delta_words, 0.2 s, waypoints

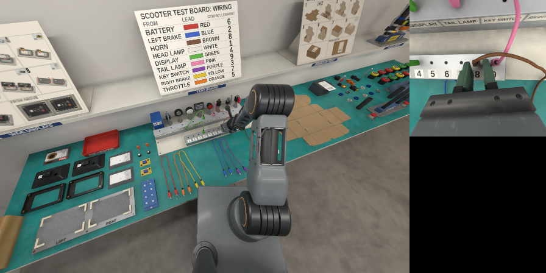R 133 698 567, -27 82 50, 88 0 48, 22. Base. Head 0 55. Camera 1559, 0 82 57, 100 0 0

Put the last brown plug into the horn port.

R right 3 up 14 near 6 tipnear 2 ccw 1 tipright 1 open 3 B500500500 E499500
